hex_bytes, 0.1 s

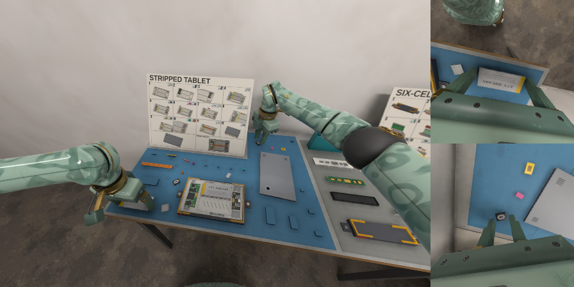R 198 435 464, 1 100 1, 37 1 -93, 31. L -253 446 184, 0 100 0, -99 0 15, 105. Base. Head 0 45. Camera 1290, 0 71 71, 100 0 0

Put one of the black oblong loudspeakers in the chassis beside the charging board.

800800800800800800B868008008008008008001BD800800800800800
